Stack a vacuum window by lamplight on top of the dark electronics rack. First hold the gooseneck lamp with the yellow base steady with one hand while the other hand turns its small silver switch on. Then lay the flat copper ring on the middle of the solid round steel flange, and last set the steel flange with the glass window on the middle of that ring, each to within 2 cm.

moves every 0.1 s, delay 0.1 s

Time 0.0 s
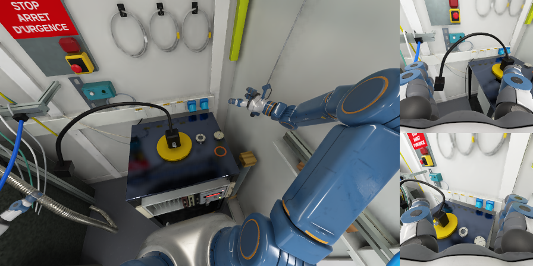C548 R549593389429507570570517569115t500428616i515570617m485570617e577535297 L366606286501507600600496499115t500572616i515429617m485429617e402534229

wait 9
R499500500 L501500500i500501500m500501500
R495503500499500500500t500505500i500494500m500494500 L506501504496500499500t500495500i500506500m500506500
R490506500497500499500t500511500i500488500m500488500 L512501510492500497500t500488500i500512500m500512500
R485509500496500499500t500511500 L519502516488500495500t500488500i500512500m500512500
R480512500495500499500t500510499i500490499m500490499 L524503520485501494500t500489499i500511499m500511499
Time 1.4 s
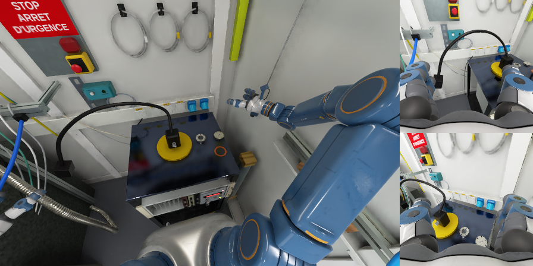C548 R546595390429510570570518569105t500435617i515563618m485563618e576535298 L369606289502515599600493499105t500565617i515437618m485437618e407530229

R475515500494500499500t500510499i500490499m500490499 L527503522484501493500t500490499i500511499m500511499
R472516501493501499500t500511500i500489500m500489500 L527503523483501493500t500489500i500511500m500511500
R470517500493501498500t500511499i500488498m500488498 L526504523482500493500t500488500i500512500m500512500
R471517500493500498500t500512497i500488496m500488496 L527504523482501493500t500488500i500512500m500512500
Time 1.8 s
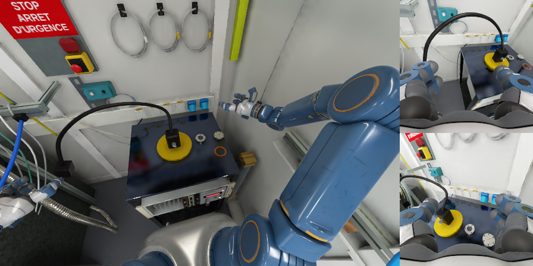C548 R536601390429516569571523567085t500445616i515553617m485553617e574535300 L379608297505535593599484501084t500555616i515448617m485448617e416524229

R471517500493500498500t500512495i500488494m500488494 L528503522483501492500t500488500i500512500m500512500
R471517500493500498500t500513492i500487493m500487493 L527503522483501493500t500488500i500512500m500512500
R470516500493500499500t500506498i500498500m500498500 L526504523483501493500t500498500i500502500m500502500
R470516500493501499500t500509498i500493499m500493499 L526505523483500493500t500489497i500509498m500509498
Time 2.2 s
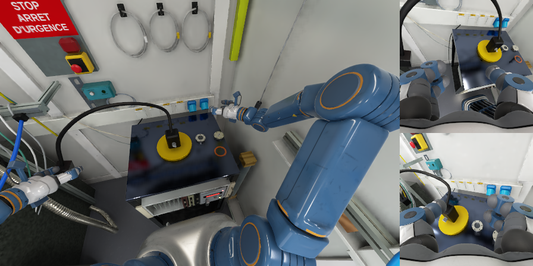C548 R521609390430526567572529564054t500461611i515537611m485537611e569537305 L393610309512560579596473506055t500540616i515462617m485462617e425520230

R471517500493501498500t500502498i500496498m500496498 L526506522483500493500t500496500i500504500m500504500
R471517500493500498500t500503499i500497499m500497499 L526506521483500492500t500493499i500505499m500505499
R471517501493500499500t500509495i500493497m500493497 L526508520482500492500t500486496i500512497m500512497
R471517501493500499500t500501499i500499499m500499499 L526510519483500493500t500498500i500501500m500501500
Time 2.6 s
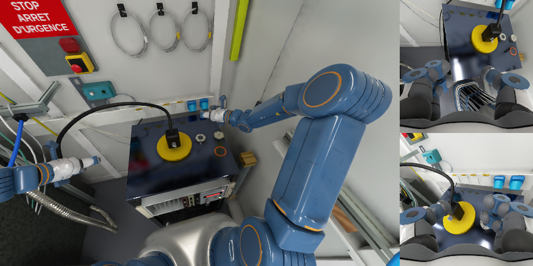C548 R508617390431534564573534560047t500465609i515534611m485534611e564539311 L404612319520577561593465513045t500534615i515467617m485467617e421522234

R471516500493500498500t500507496i500494497m500494497 L527514520488498494500t500502501i500499501m500499501
R471516500493501498500t500497500i500502499m500502499 L530518521495496495500
R471517500493501498500i500502500m500502500 L535523522503494496500
R471516500493500499500 L537527522510492497500
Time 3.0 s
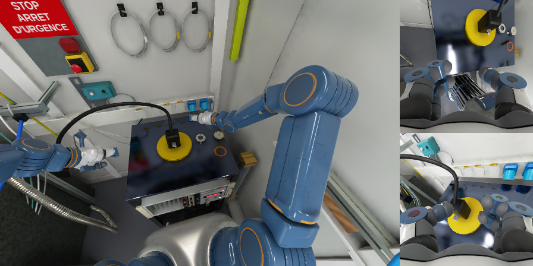C548 R495625391433543560574539555039t500469607i515531609m485531609e557542316 L417619328525582551589460521042t500533615i515468617m485468617e415526243

R474515500494500499500 L534530518511491498500
R476514501495500499500 L528530513510491498500t500501500e444546509
R476514502495500499500 L526529512510491498500e438563513
R474515503494500498500 L530531515512490498500e442580525
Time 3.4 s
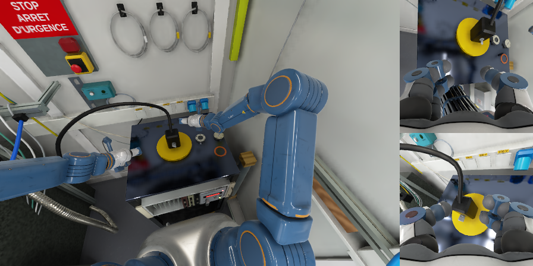C548 R485631391433548556574542552044t500466608i515533609m485533609e551545320 L430631335521574564585454525044t500534616i515467617m485467617e400537248

R474516506494501498500 L534535517513490499500
R476516508 L536536519514490498500
R480515509499500500500 L536537518513490498500
R482513510 L535537516513490498500
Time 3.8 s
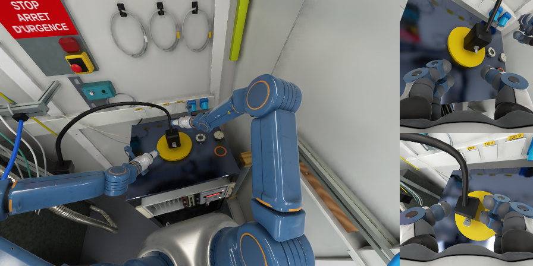C548 R474637394435554553576544548044t500466608i515533609m485533609e543551325 L445645343513560579580446528045t500535616i515467617m485467617e381574264

R486510509 L535537517513490499500
R491507507 L534538520512490499500
R495504504 L529535524512491499500
R498502501 L519528528513490498500
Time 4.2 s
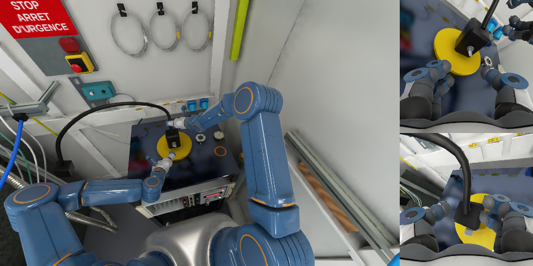C548 R467642398434554553575544549044t500466608i515533609m485533609e538557329 L460661352501543590574439528045t500535616i515467617m485467617e389611283

R499500501 L510520527512491499500
L502513522508493500500
L498507516505496500500
L499503508
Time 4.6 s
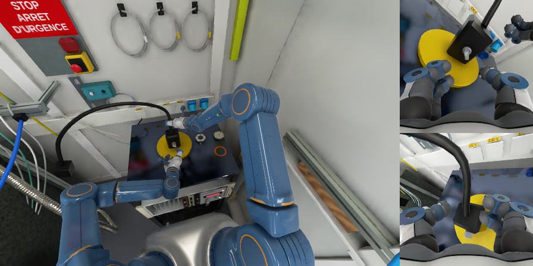C548 R466643398434554553575544549044t500466608i515533609m485533609e537558329 L465671364489527596568432527045t500535616i515467617m485467617e402629290

L500501502501500500500
hold
hold
hold
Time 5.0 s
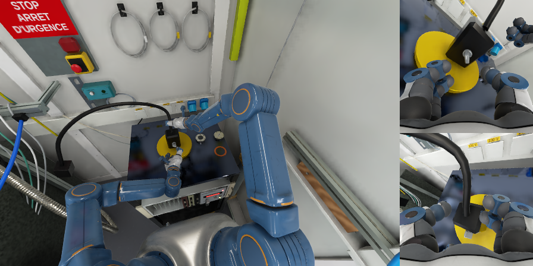C548 R466643398434554553575544549044t500466608i515533609m485533609e537558329 L465671365489525596568432526045t500535616i515467617m485467617e403630290

R495504504t500502500i500498500m500498500 L499501506t500498500i500502500m500502500
R489508509t500505500i500495500m500495500 L498503513t500495500i500505500m500505500
R486510511 L498504517500499500500
R488510511t500505500i500495500m500495500 L498504518t500495500i500505500m500505500
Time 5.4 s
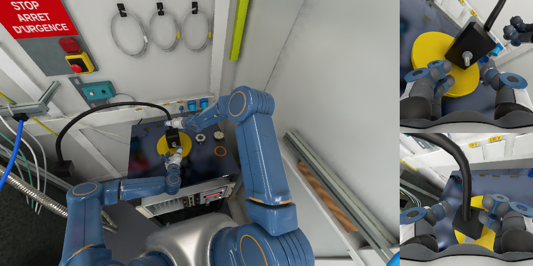C548 R463645401434554553575544549040t500468608i515531609m485531609e535560331 L465672369488525596568432526040t500532616i515469617m485469617e403630291

R490508509t500505500i500495500m500495500 L499503514t500495500i500505500m500505500
R492506507500500500500t500505500i500495500m500495500 L499502510t500495500i500505500m500505500
R492506505t500505500i500495500m500495500 L499502509t500495500i500505500m500505500
R493506505t500505500i500495500m500495500 L498502509t500495500i500505500m500505500
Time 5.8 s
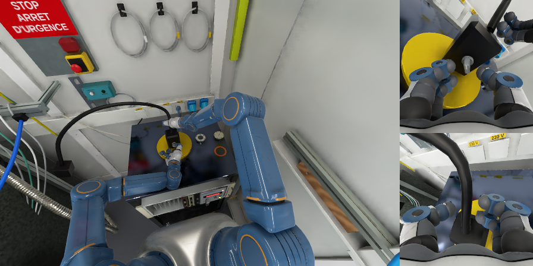C548 R459649405434554552575544549029t500474608i515526609m485526609e532567333 L464674375488525596568432527030t500527616i515474617m485474617e406630293

R496503503t500505500i500495500m500495500 L499502509t500495500i500505500m500505500
Rt500505500i500495500m500495500 L499502508t500495500i500505500m500505500
Rt500505500i500495500m500495500 L500501504t500495500i500505500m500505500
Rt500505500i500495500m500495500 Lt500495500i500506500m500506500
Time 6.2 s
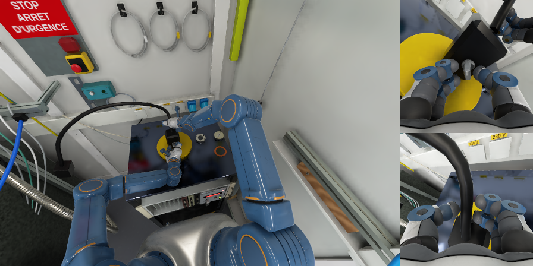C548 R457650406434554552575544549019t500479608i515521610m485521610e531569334 L463675379488525596568432527020t500522616i515479618m485479618e407630294

Rt500502501i500495500m500495500 Lt500495500i500506500m500506500
R500500500t500499500i500494500m500500499 Lt500495500i500506500m500506500
Rt500502498i500498498m500498498 L500499500t500495500i500507502m500507502
Rt500507495i500496496m500495496 Lt500500499i500507502m500507502
